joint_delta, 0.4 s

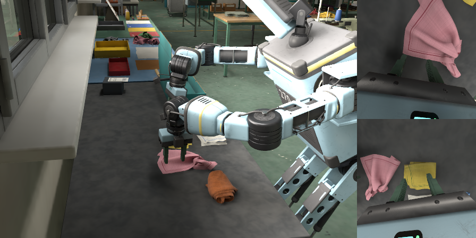R joints 113 31 -83 95 78 -89 53, 567 -133 133, 18 3 -98, 17 -98 0, 52. L joints 107 24 -84 76 85 -83 -31, 593 109 58, 1 -13 -99, -99 -13 0, 52. Torso joints 398. Base. Camera 792 1245 710, -17 -90 -40, -98 18 2

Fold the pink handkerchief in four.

L484484492476486511482500 B500500500
